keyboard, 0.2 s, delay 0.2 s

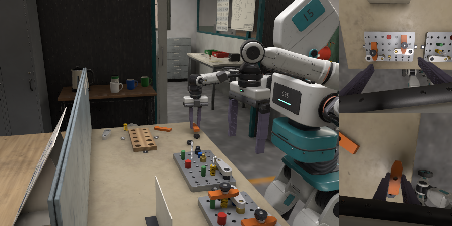R 139 581 1601, 0 100 1, 99 0 15, 30. L 223 350 841, 0 100 0, -37 0 93, 128. Base. Camera 1476, 0 30 95, 100 0 0

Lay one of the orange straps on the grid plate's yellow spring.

R> d3 r11 s56 e9 x30
